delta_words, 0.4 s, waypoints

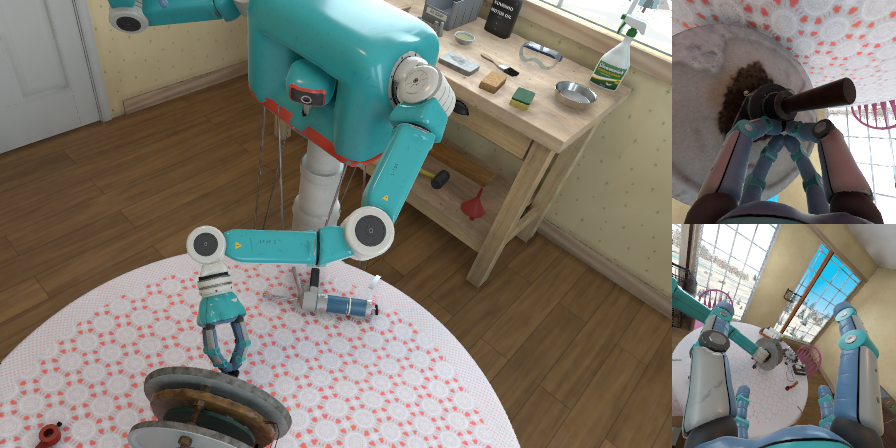R -291 356 962, 45 7 -89, -87 27 -42, 126, tips 0 -73 123, 72 0 123, 0 72 123, -72 0 123. L -79 821 448, 29 60 -75, 47 59 66, 5, tips 0 11 122, 12 0 122, 0 -7 120, -7 0 120. Camera 986, 9 70 70, 99 -13 0

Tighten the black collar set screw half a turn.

R down 1 L away 1 cw 10 tipleft 1 close 4t500496498i494500496m500503498r503500498
